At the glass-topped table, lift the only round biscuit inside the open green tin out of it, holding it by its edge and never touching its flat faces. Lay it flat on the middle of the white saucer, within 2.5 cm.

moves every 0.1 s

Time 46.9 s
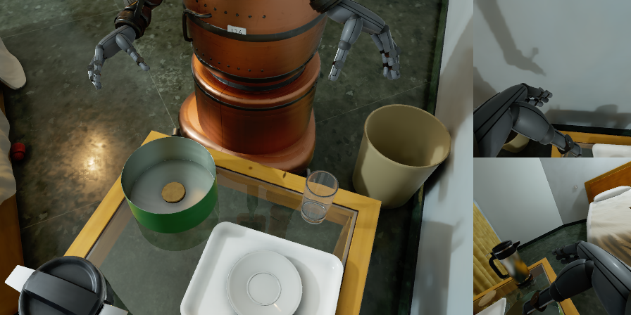C552 R440629407537531412408498461081t513490603i518589604m503590605r489590602e405557468 L548599369500577436401491488081t513510603i518411604m503411605r489410602e533490413

hold
R500502500 L500502500
R500508500e500509500 L500508500e500509500
R500514500e500515500 L500514500e501515501
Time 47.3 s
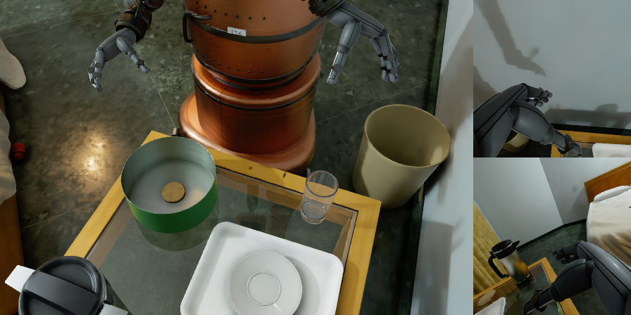C552 R440632407537531412408497461081t513490603i518589604m503590605r489590602e405558468 L547602369500577436401491488081t513510603i518411604m503411605r489410602e532492412

R500515501e500515500 L501514500e502515502
R500507500e500508500 L501507500e501508501
L500502501
hold
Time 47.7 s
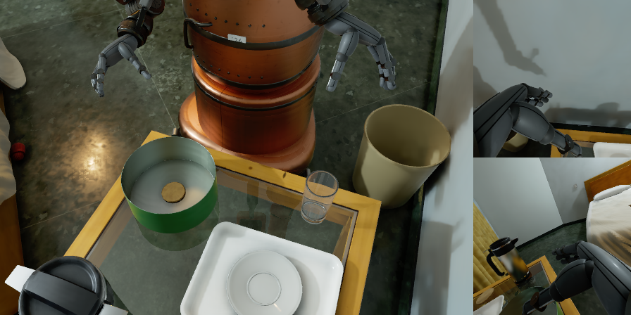C552 R440634407537531412408498460081t513490603i518589604m503590605r489590602e405562468 L548604369500577436401491488081t513510603i518411604m503411605r489410602e533496413

hold
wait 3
Li501500500r500511501
Lm501500500r500539494
Li502500500m502500500r501552474
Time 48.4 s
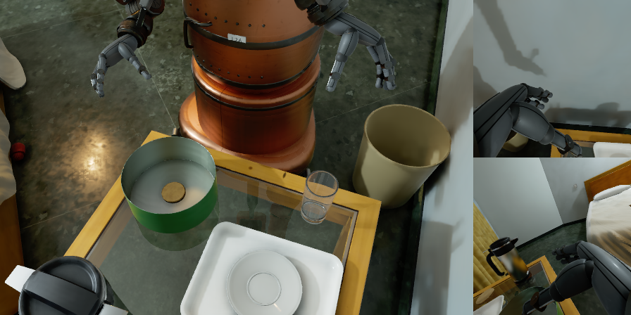C552 R440635407537531412408498460081t513490603i518589604m503590605r489590602e405562468 L548605369500577436401491488081t513510603i518411604m504411605r489425603e533496413

Lr502541458
Lr502519461
hold
hold
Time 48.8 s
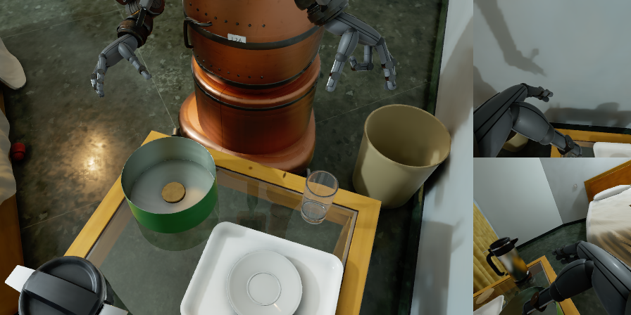C552 R440635407537531412408498460081t513490603i518589604m503590605r489590602e405562468 L548605369500577436401491488081t513511603i520411604m505411605r492466559e533496413

L495503499500504499500t500498501i500503501m500502500r500500497
L489506498501508497500t500495501i500505501
L482509497502512495500t500482504i500511503m500509501r500500498
L477512495502516494500t500494502i500503501m500503501r500500499
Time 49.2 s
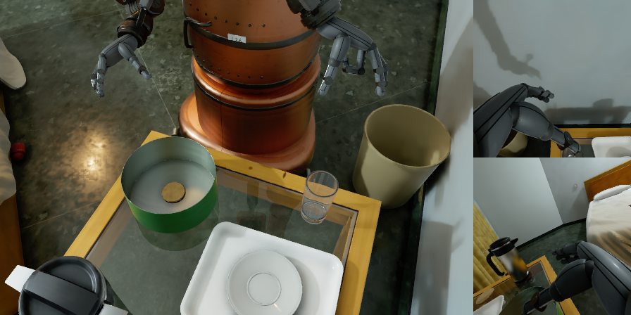C552 R440635407537531412408498461081t513490603i518589604m503590605r489590602e405562468 L544606369498577437400494496081t513508604i520415605m505412605r492466556e528498411

L475514495503518494500t500485502i500507501m500508500r500500498
L474514495503518494500t500507498i500496498m500498499r500500501
L474513496502518494500i500496499r500500501
L474513496502518494500i500494499
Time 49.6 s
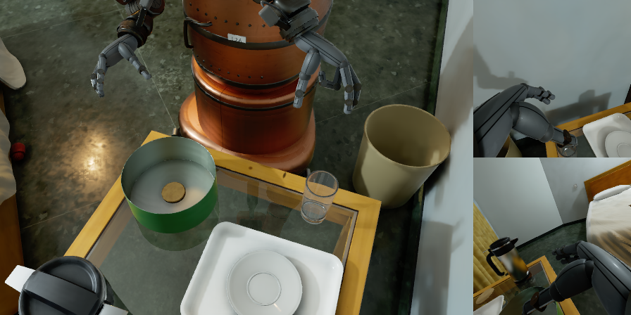C552 R440635407537531412408498461081t513490603i518589604m503590605r489590602e405562468 L532613367488580442403504525072t513502605i520417606m505416605r492466555e519504409

L475513495502518494500
L475513495502518494500
L476513497503518493500
L476512498503518493500
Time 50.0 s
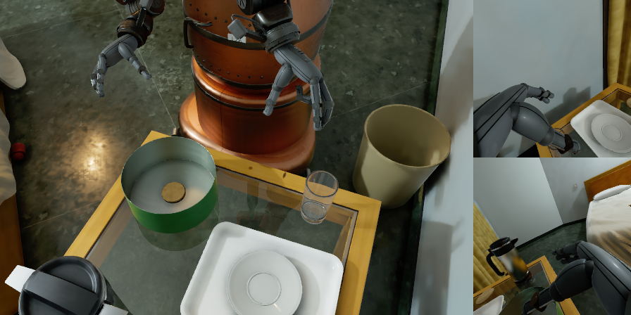C552 R440635407537531412408498461081t513490603i518589604m503590605r489590602e405562468 L521619366481584449414512550079t512506604i520415605m505415605r492466556e512510408

L476512499502518494500
L477512500502518494500
L478511500503518494500
L478510500503518494500
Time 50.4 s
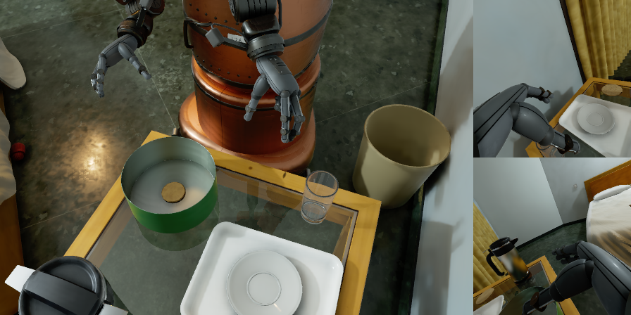C552 R440635407537531412408498461081t513490603i518589604m503590605r489590602e405562468 L510624366477587457432517572079t512506604i520415605m505415605r492466556e506515408

L478510501502518494500
L479510502502518494500
L479510503503518493500
L479509503503518493500
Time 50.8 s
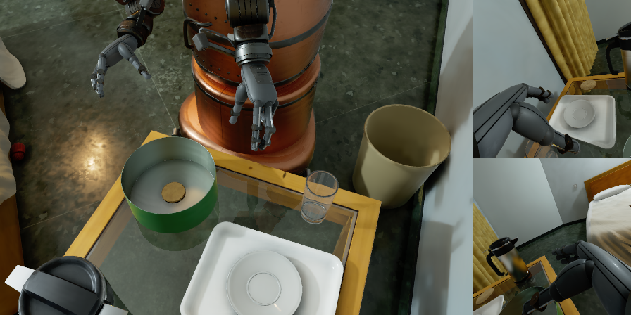C552 R440635407537531412408498461081t513490603i518589604m503590605r489590602e405562468 L501629367476591467456520588079t512506604i520415605m505415605r492466556e502518409

L479510503502518494500
L479510503502518494500
L479509503503518494500
L479509503503518494500
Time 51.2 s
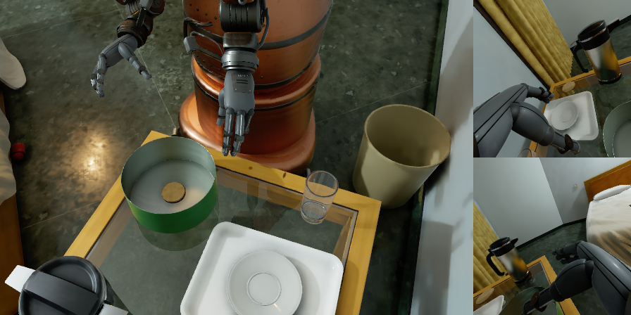C552 R440635407537531412408498461081t513490603i518589604m503590605r489590602e405562468 L492633369477594477483520597079t512506604i520415605m505415605r492466556e499521409

L480509503502518494500
L480509503502518494500
L479509504503518493500
L479509503503518493500
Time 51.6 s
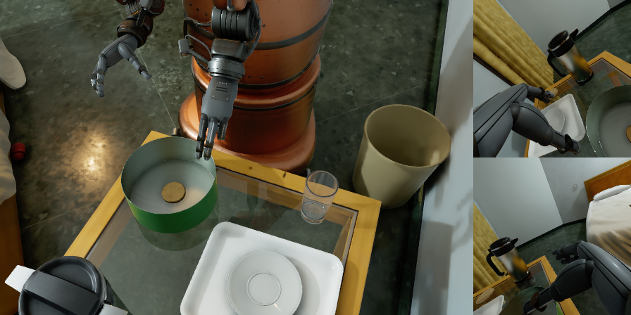C552 R440635407537531412408498461081t513490603i518589604m503590605r489590602e405562468 L483638371481597486512517598079t512506604i520415605m505415605r492466556e496523410

L479509503502518494500
L479510504502518494500
L479511504503518494500
L479513504503518494500
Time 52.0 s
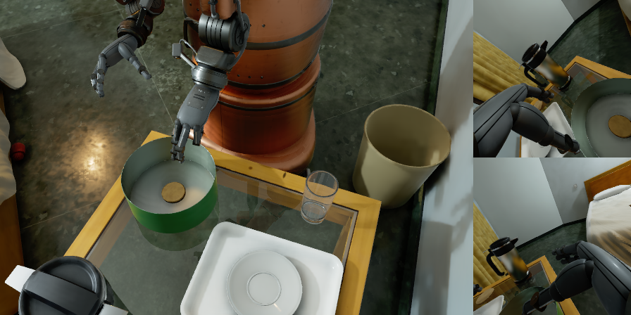C552 R440635407537531412408498461081t513490603i518589604m503590605r489590602e405562468 L474642373488599493539511591079t512506604i520415605m505415605r492466556e495525410

L479518503502518494500
L479524503502517494500
L481533504502516494500
L483540504502514495500
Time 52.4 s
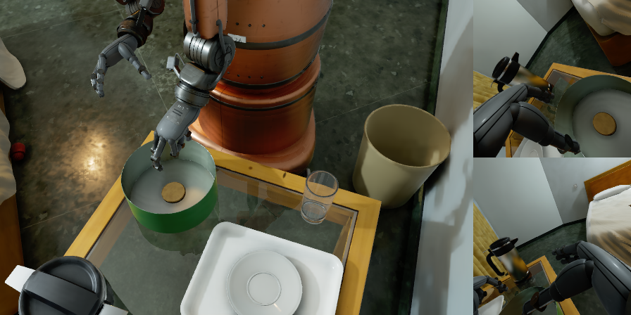C552 R440635407537531412408498461081t513490603i518589604m503590605r489590602e405562468 L465653375496600498562504579079t512506604i520415605m505415605r492466556e492534409

L487544503502510497500
L492546502501506498500
L496546502
Re500500500 L498544502500501500500e495544501
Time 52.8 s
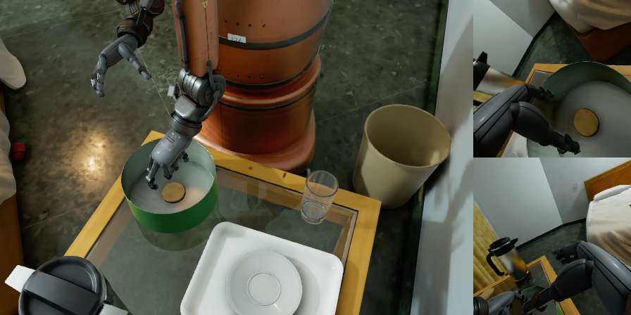C552 R440635407537531412408498461081t513490603i518589604m503590605r489590602e405562468 L461673376500600500570500572079t512506604i520415605m505415605r492466556e489553406

L499536501
L499526501
L500514500
hold
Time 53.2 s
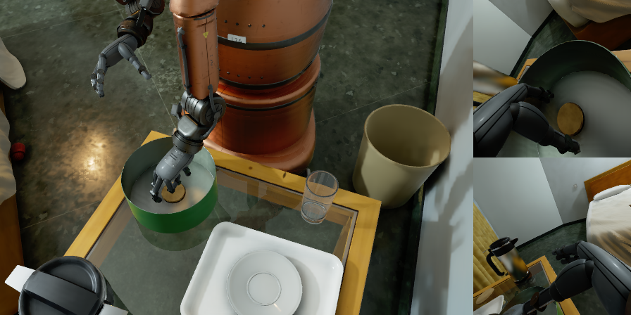C552 R440635407537531412408498461081t513490603i518589604m503590605r489590602e405562468 L461685376500600500570500571079t512506604i520415605m505415605r492466556e488565407

hold
hold
hold
L500507500
L499515499
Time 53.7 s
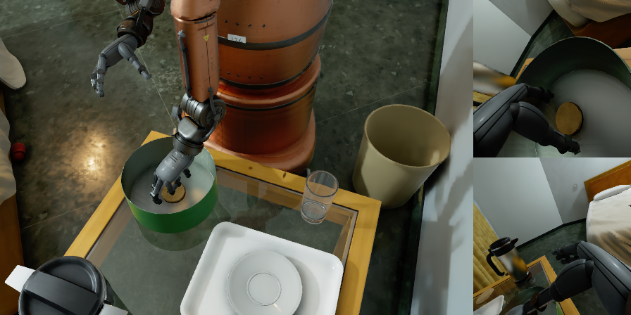C552 R440635407537531412408498460081t513490603i518589604m503590605r489590602e405562468 L461687376500600500570500571079t512506604i520415605m505415605r492466556e489566407

L500516499
L500512500
L500509500
L500507500
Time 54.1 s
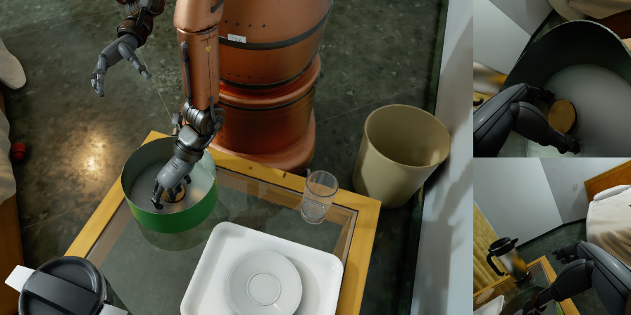C552 R440634407537531412408498460081t513490603i518589604m503590605r489590602e405562468 L461692376499600500570501571078t512506604i520415606m505416605r492466556e489572407

hold
L501505501
Lm500498501
hold
Lt500493501i500504500m500506502
R500500500 L502501501m500507501
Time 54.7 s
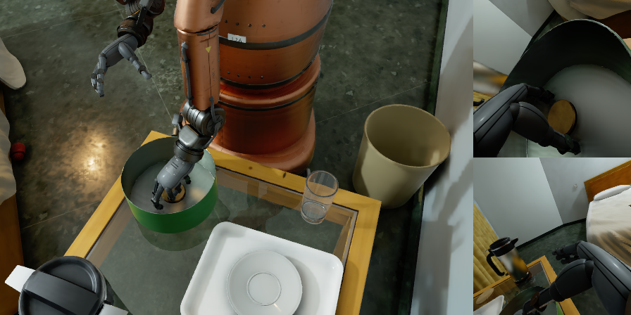C552 R440634407537531412408497461081t513490603i518589604m503590605r489590602e405562468 L460692376499600499570502572076t512505604i520417606m505417605r492466556e489573408

L502499501t500488501i500509500m500511501
L501499502i500508500m500507500
Lt500496500i500501500m500501500r500500499
Lt500497500i500500499m500501500r500500498
Lt500497500i500501500r500500497
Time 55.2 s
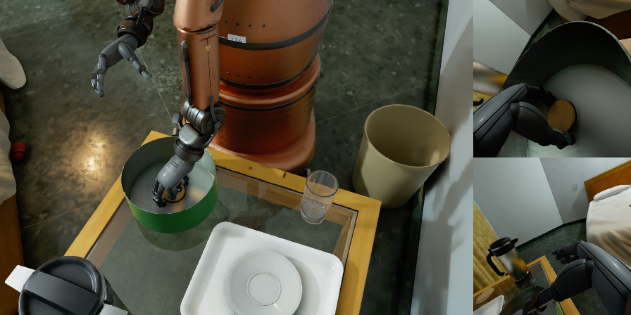C552 R440635407537531412408498460081t513490603i518589604m503590605r489590602e405562468 L461691376500600500570500572060t512496605i520423606m505424605r492466555e489572407

Li500502500m500502500
Lt500497500m500502500r500500498
Li500501500m500503500r500499498
Lt500498500i500501500
Lt500498500i500502500
Lt500497500m500502500
Li500502500
Lt500496500m500502500r500500499
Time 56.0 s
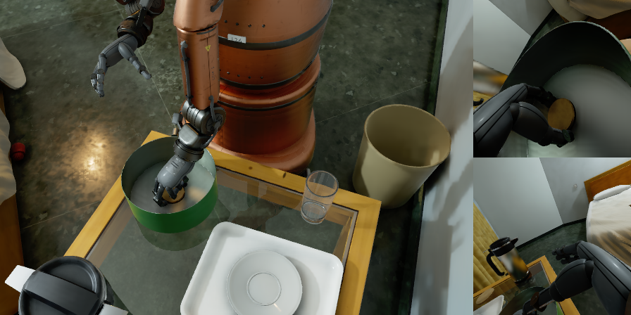C552 R440635407537531412408498460081t513490603i518589604m503590605r489590602e405562468 L461691376500600500570500571053t512493605i520427605m505427605r492465551e489571407

Li500503500m500503500
Lt501496500
Lt501496500
Lt501495500m500503500
hold
Li500503500
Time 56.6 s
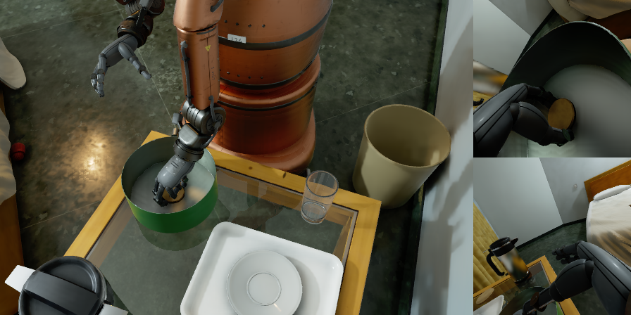C552 R440635407537531412408498460081t513490603i518589604m503590605r489590602e405562468 L461691376500600500570500571051t513492605i520427605m505428605r492465550e489571407

hold
L500499500
L500495500
L500488500
L500478499t499496500
